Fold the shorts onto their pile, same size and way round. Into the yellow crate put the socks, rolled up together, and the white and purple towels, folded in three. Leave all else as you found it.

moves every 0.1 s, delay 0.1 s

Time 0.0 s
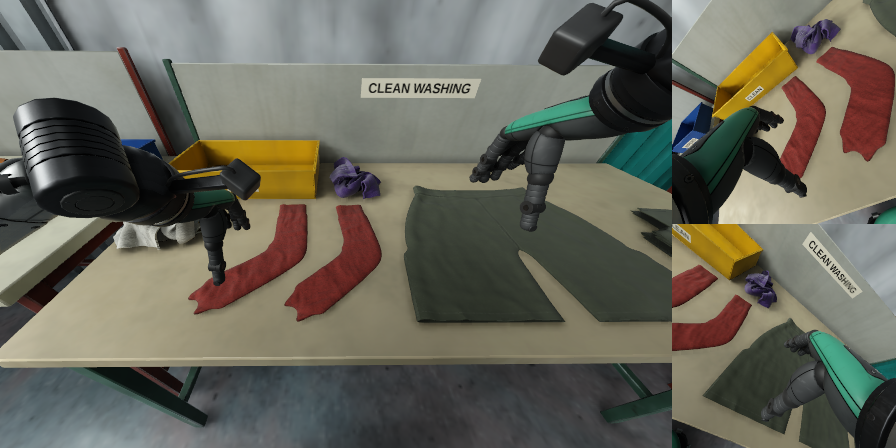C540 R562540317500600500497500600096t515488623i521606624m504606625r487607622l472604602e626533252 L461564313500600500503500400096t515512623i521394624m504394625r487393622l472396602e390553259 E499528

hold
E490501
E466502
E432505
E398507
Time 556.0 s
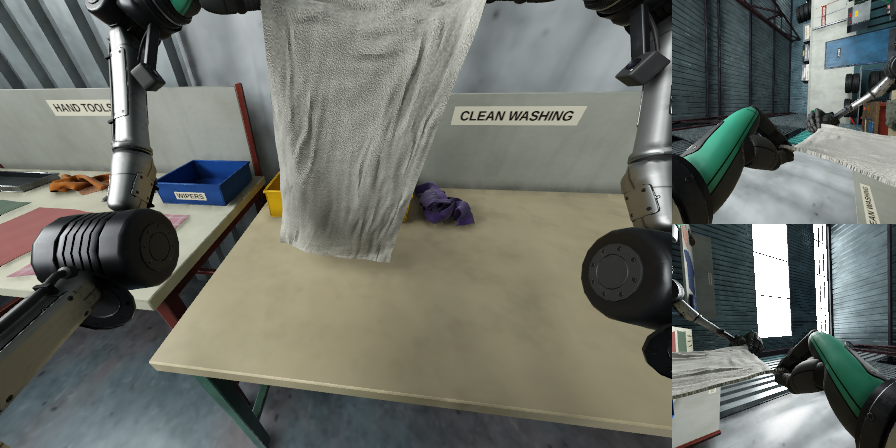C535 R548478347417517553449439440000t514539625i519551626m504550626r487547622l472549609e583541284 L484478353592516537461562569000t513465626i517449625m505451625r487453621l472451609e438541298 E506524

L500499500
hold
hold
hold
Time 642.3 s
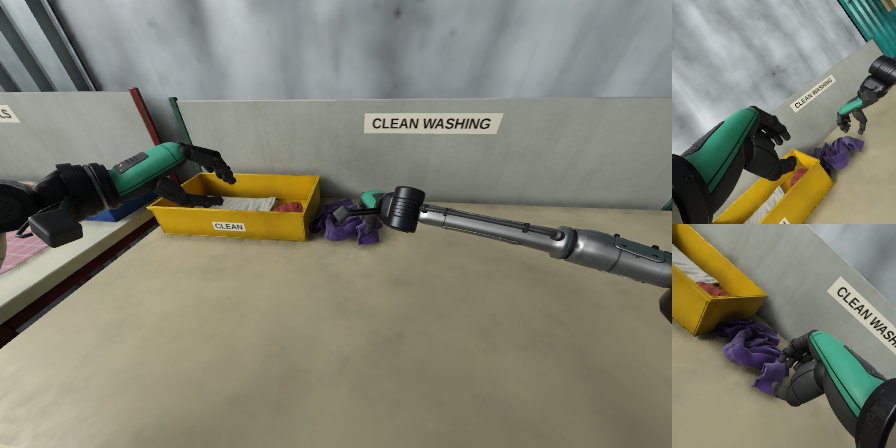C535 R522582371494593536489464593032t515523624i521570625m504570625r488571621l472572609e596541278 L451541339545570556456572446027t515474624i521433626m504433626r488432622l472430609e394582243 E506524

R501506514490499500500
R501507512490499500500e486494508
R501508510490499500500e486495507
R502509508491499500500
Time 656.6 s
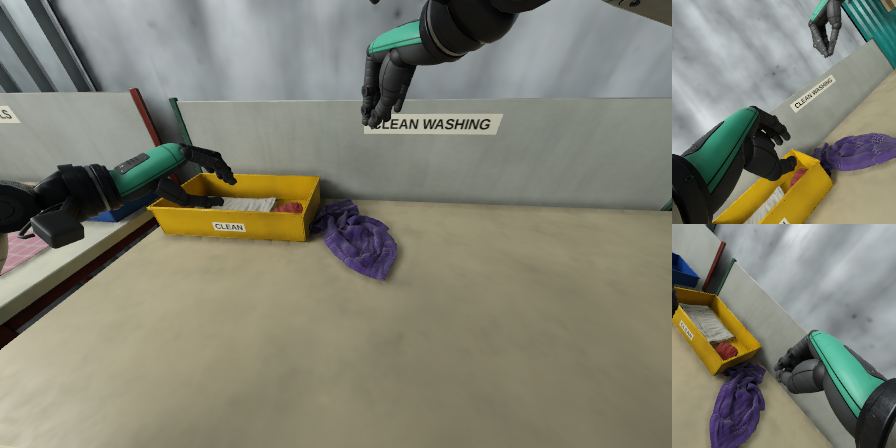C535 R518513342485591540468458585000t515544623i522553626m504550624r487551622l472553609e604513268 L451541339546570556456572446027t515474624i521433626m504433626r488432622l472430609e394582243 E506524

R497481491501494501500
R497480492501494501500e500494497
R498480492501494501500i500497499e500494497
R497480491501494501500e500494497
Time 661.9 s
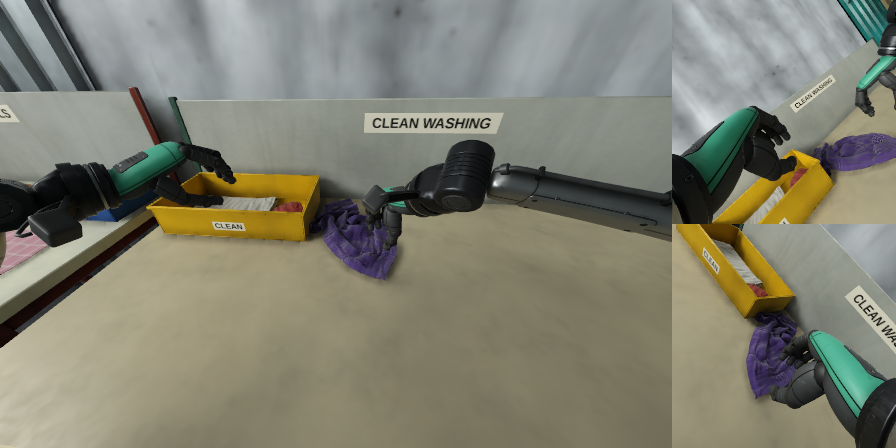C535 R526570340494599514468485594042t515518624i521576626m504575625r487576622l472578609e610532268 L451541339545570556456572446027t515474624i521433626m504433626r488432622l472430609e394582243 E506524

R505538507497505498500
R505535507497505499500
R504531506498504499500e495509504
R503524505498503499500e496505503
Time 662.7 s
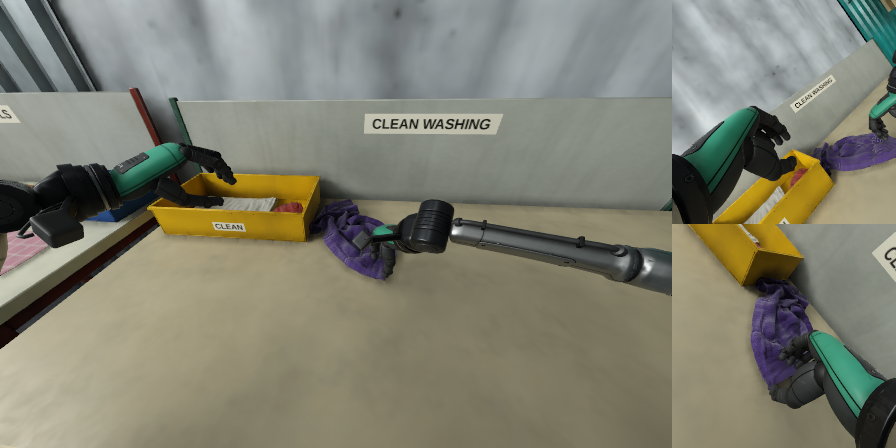C535 R529594345499600507479493598042t515518624i521576626m504575625r487576622l472578609e606541271 L451541339545570556456572446027t515474624i521433626m504433626r488432622l472430609e394582243 E506524

hold
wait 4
R500501499
R500504499
R500507499
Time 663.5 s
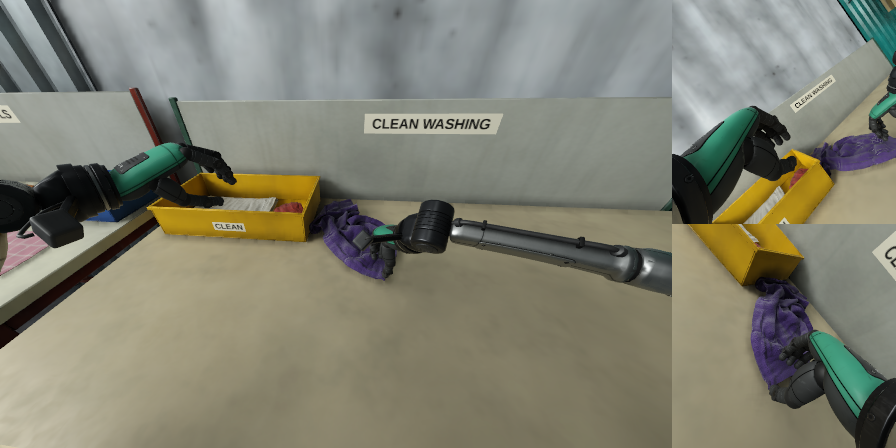C535 R529594345498600507479493597042t515518624i521576626m504575625r487576622l472578609e606541271 L451541339546570556456572446027t515474624i521433626m504433626r488432622l472430609e394582243 E506524

R500509499
R500511498
R501512498
R501512498499500500500
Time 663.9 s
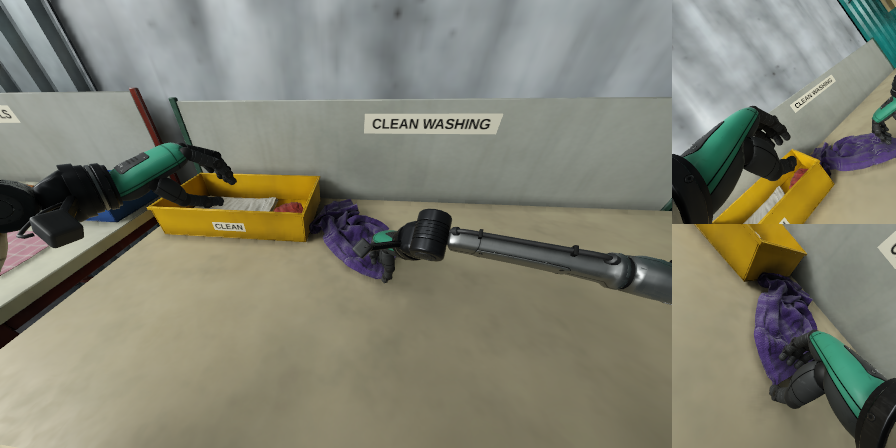C535 R529598345499600507479493597042t515518624i521576626m504575625r487576622l472578609e606542271 L451541339546570556456572446027t515474624i521433626m504433626r488432622l472430609e394582243 E506524

R501511498
R500508499
R500505499
R500503500
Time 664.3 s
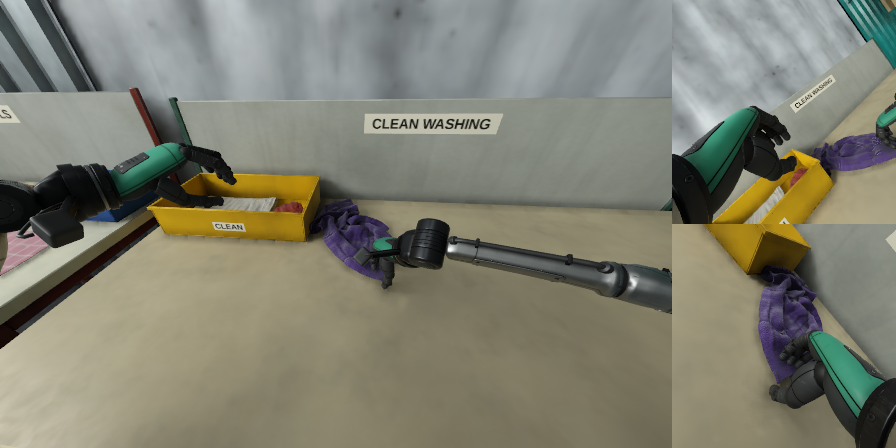C535 R529602344499600506479494598042t515518624i521576626m504575625r487576622l472578609e606544271 L451541339545570556456572446027t515474624i521433626m504433626r488432622l472430609e394582243 E506524

R500502499
hold
Rm501500501
Rt500502501i500496500m501498501r500497500l500498500
R500502500t500504500i500494499m500495500r500495500l500496500
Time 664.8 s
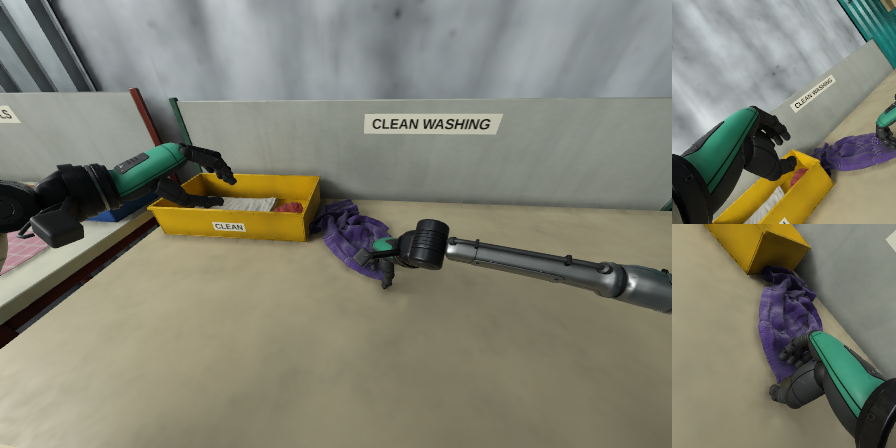C535 R529602344498600506479494598042t515518624i521575626m504575625r487575622l472578609e606544271 L451541339545570556456572446027t515474624i521433626m504433626r488432622l472430609e394582243 E506524

R500502501i500494500m500495500r500495500l500496500
R500503502t500505500i500494500m500494500r500495500l500495500
R500502503t500505500m500495500r500495500l500495500
R499502502501500500500i500494500m500495500r500495500l500495500
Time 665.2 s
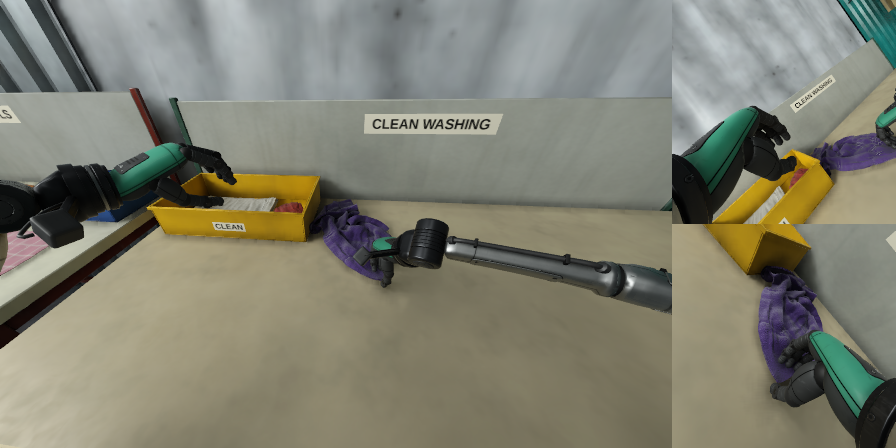C535 R529602345498600506479494598033t515521624i521568626m504569625r487569622l472572609e606545271 L451541339546570556456572446027t515474624i521433626m504433626r488432622l472430609e394582243 E506524

R499502502t500505500i500494500m500495500r500495500l500495500
R500502502501500500500t500505500i500494500m500495500r500495500l500495500
R500502503501500500500t500505500i500494500m500495500r500495500l500494500
Rt500506500i500494500m500495500r500495500l500494500
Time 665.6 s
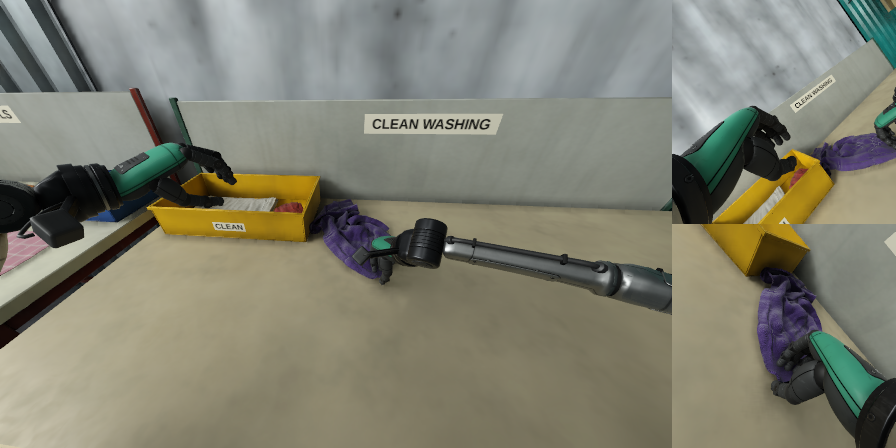C535 R529602346498600507479492597021t515526625i521562626m504563625r487563622l472566609e606545271 L451541339546570556456572446027t515474624i521433626m504433626r488432622l472430609e394582243 E506524

R500502502501500500500t500506500i500493500m500495500r500495500l500494500
R500502502t500506500i500493500m500495500r500495500l500494500
R500502502501500500500t500506500i500493499m500495500r500495500l501494500
R500502502t500506500i500492499m500495500r500495500l501494500
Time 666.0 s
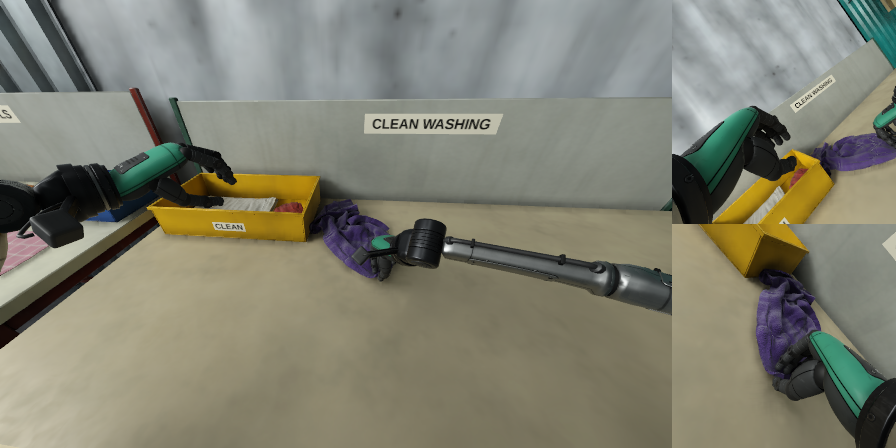C535 R529602347498600509479491597008t515532625i521554626m504557625r487557622l472558609e605545271 L451541339546570556456572446027t515474624i521433626m504433626r488432622l472430609e394582243 E506524

R500502502501500501500t500506500i500493499m500495500r500495500l500494500
Rt500506500m500495500r500494500l500494500
Rt500508499m500495500r500494500l500495500
Rt500504499i500498500m500495500
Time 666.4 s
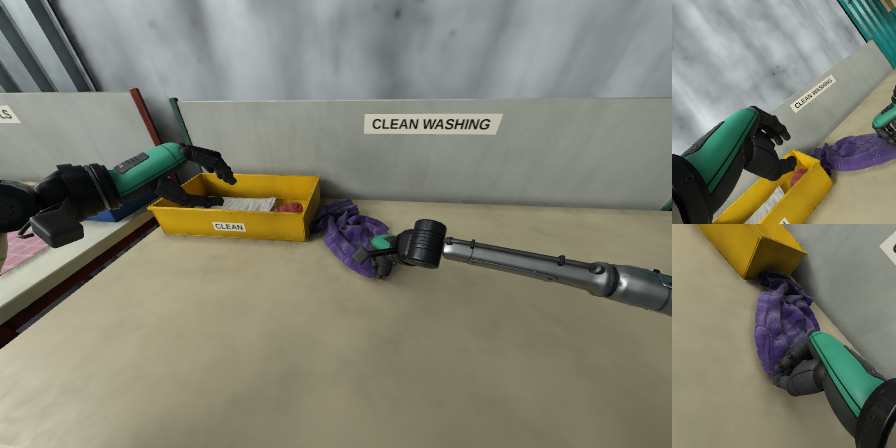C535 R529602348497599510479490597001t515535626i521550626m504551626r487550622l472551610e605545271 L451541339545570556456572446027t515474624i521433626m504433626r488432622l472430609e394582243 E506524

Rt501513496i499493498m500498499
Rt501521493i498489496m500496498
Rt502526490i498486494m500495497
hold
hold
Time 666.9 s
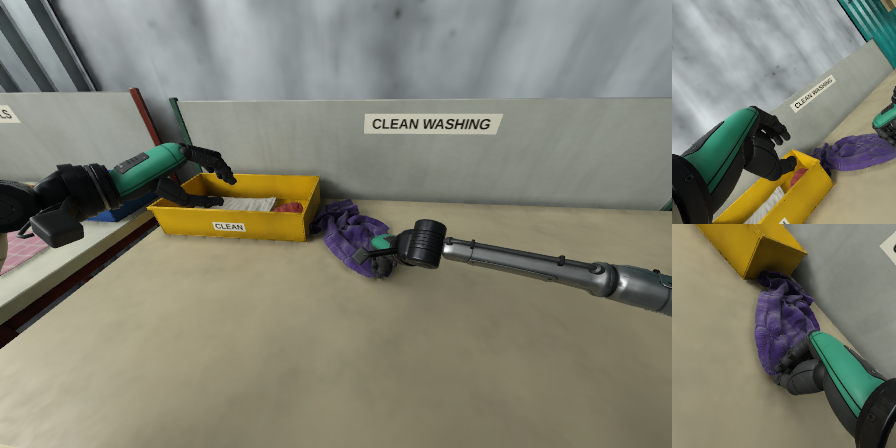C535 R529602348497599510479490597000t515538625i522551626m503549625r487547622l472549610e605545271 L451541339546570556456572446027t515474624i521433626m504433626r488432622l472430609e394582243 E506524

R501498500
R501494500
R501488500501500500500e502492500
R500483499502500500500
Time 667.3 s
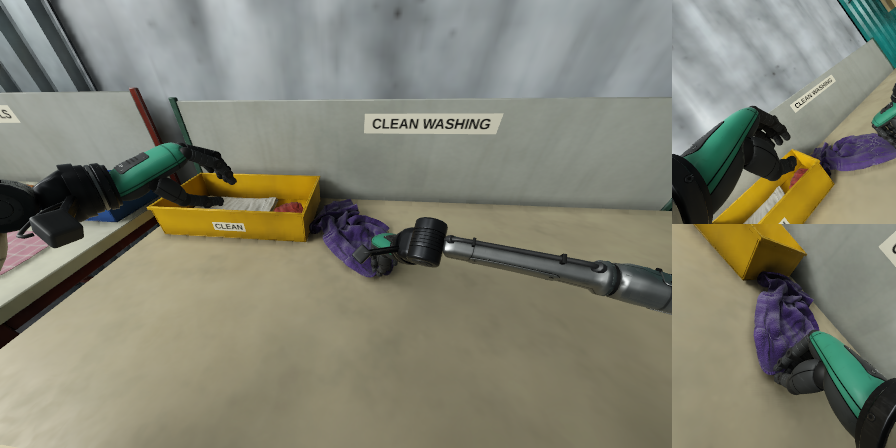C535 R529601347498599510479490597000t515539625i523551626m503549625r487547622l472549610e606545271 L451541339546570556456572446027t515474624i521433626m504433626r488432622l472430609e394582243 E506524

R500478499502500500500
R500477499502500500500
R500476500502500501500
R500477500502500501500
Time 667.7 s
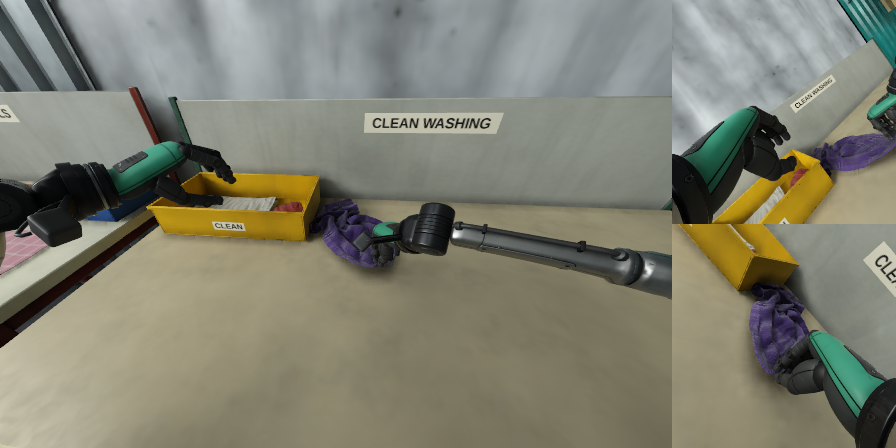C535 R529592347497599513479487597000t515539625i523551626m503549625r487547622l472549610e607541271 L451541338546570556456572446027t515474624i521433626m504433626r488432622l472430609e394582243 E506524

R500476500502499501500
R500476499503498500500
R499476499502497500500e504489497
R499476499502497501500e503488497
